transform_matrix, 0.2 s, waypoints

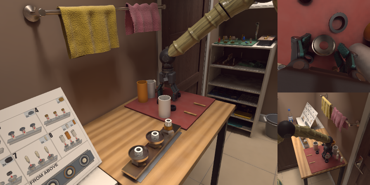R 828 -322 857, 0 0 -100, 100 0 0, 83. Camera 444 556 1315, 50 -76 -41, -85 -53 -6
matrix: 0.004 1.000 -0.002 0.828 1.000 -0.004 -0.004 -0.322 -0.004 -0.002 -1.000 0.857; gripper: 0.083

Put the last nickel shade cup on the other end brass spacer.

matrix: 0.005 1.000 -0.002 0.828 1.000 -0.005 -0.004 -0.322 -0.004 -0.002 -1.000 0.856; gripper: 0.055
